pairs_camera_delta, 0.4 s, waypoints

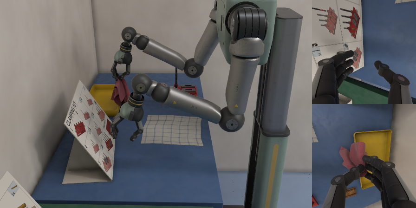R -195 -143 1839, -27 86 43, -96 -26 -6, 0, tips 0 -8 144, 23 5 146, 0 10 148, -23 5 146. L -126 123 1396, -31 84 43, 95 30 9, 50, tips 0 35 145, 23 -33 147, 0 -33 147, -23 -33 147. Base. Camera 1699, -2 -90 -43

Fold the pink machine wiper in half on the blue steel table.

R: position x=+1 y=+0 z=-2 rotation rx=+0.2 ry=+0.0 rz=+0.0 grip=-1 thumb thumb_x=+0 thumb_y=+3 thumb_z=-1 index index_x=+0 index_y=+0 index_z=+0 middle middle_x=+0 middle_y=-5 middle_z=-2 ring ring_x=+0 ring_y=+0 ring_z=+0 | L: position x=+1 y=+0 z=-1 rotation rx=+0.1 ry=+0.0 rz=+0.0 grip=+1 thumb thumb_x=+0 thumb_y=+0 thumb_z=+0 index index_x=+0 index_y=+0 index_z=+0 middle middle_x=+0 middle_y=+0 middle_z=+0 ring ring_x=+0 ring_y=+0 ring_z=+0 | base forward=+14 left=-14 turn_left=-0.3
